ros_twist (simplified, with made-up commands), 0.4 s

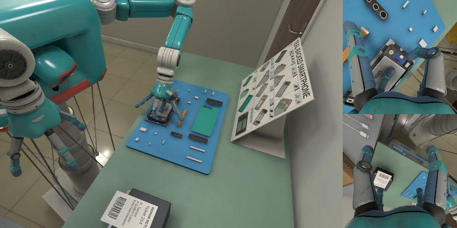R 356 -150 223, 0 0 -100, 0 100 0, 126, tips 0 -73 123, 72 0 123, 0 72 123, -72 0 123. L 355 214 38, 11 -39 -91, 24 -88 40, 36, tips 0 27 110, 93 0 111, 0 -22 108, -92 0 112. Camera 692 -221 592, -38 60 -70, 81 59 6

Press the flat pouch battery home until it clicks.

right_twist: {linear: {x: 0.000, y: 0.000, z: 0.000}, angular: {x: 0.00, y: 0.00, z: 0.00}}
right_gripper: {position: 0.126}
right_thumb: {thumb_x: 0.000, thumb_y: 0.000, thumb_z: 0.000}
right_index: {index_x: 0.000, index_y: 0.000, index_z: 0.000}
right_middle: {middle_x: 0.000, middle_y: 0.000, middle_z: 0.000}
right_ring: {ring_x: 0.000, ring_y: 0.000, ring_z: 0.000}
left_twist: {linear: {x: -0.001, y: 0.001, z: -0.019}, angular: {x: 0.00, y: 0.00, z: 0.00}}
left_gripper: {position: 0.046}
left_thumb: {thumb_x: 0.000, thumb_y: 0.005, thumb_z: 0.002}
left_index: {index_x: 0.002, index_y: 0.000, index_z: -0.003}
left_middle: {middle_x: 0.000, middle_y: -0.020, middle_z: 0.009}
left_ring: {ring_x: -0.004, ring_y: 0.000, ring_z: -0.004}
